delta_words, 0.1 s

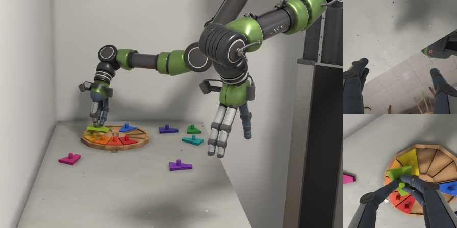R -245 600 1957, -8 100 1, 30 2 95, 3, tips 0 -9 145, 12 11 146, -12 11 147. L 150 404 1202, 0 100 0, 56 0 83, 126, tips 0 75 145, 12 -74 147, -12 -74 147. Base. Camera 680, 1 28 96, 100 -3 0

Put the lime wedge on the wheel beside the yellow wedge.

R left 15 down 4 away 66 tipaway 1 cw 12 tipleft 1 close 3t500505498i500497499m500496499 L right 0 B500500500
